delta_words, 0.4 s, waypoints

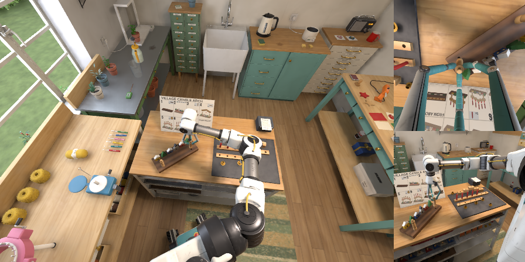R -39 1038 597, 0 100 0, -87 0 50, 19, tips 0 -15 200, 14 8 200, -15 8 200. Base. Camera 1174, 1 83 56, 100 -1 0

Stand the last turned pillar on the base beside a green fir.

R right 1 down 4 tipaway 0 close 15t500506498i491495497m509495497 B500500500
